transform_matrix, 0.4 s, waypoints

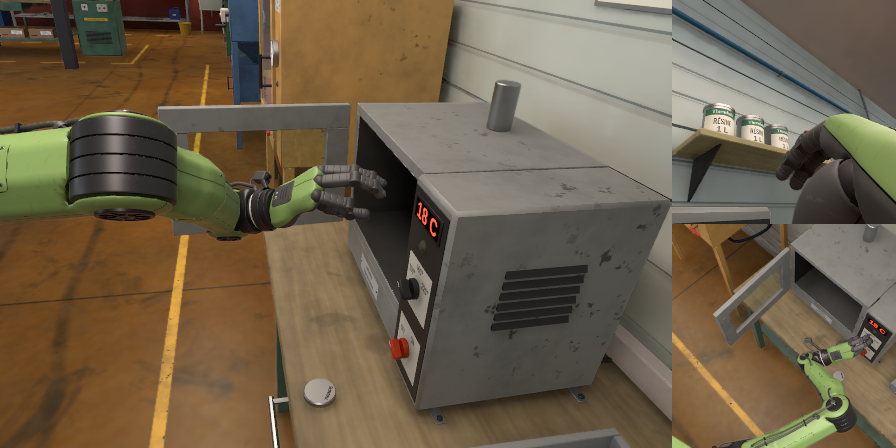R 423 -658 391, 38 -90 -21, -42 -37 83, 58, tips 15 11 124, 24 83 125, 6 83 125, -10 40 67. Camera -162 -827 684, 82 30 -48, 37 -93 5
matrix: 0.824 -0.417 0.383 0.423 0.230 -0.370 -0.900 -0.658 0.517 0.830 -0.209 0.391; gripper: 0.058; thumb: 0.015 0.011 0.124; index: 0.024 0.083 0.125; middle: 0.006 0.083 0.125; ring: -0.010 0.040 0.067

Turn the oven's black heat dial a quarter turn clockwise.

matrix: 0.823 -0.423 0.378 0.423 0.224 -0.370 -0.902 -0.657 0.522 0.827 -0.210 0.287; thumb: 0.015 0.010 0.124; index: 0.024 0.084 0.125; ring: -0.010 0.040 0.066
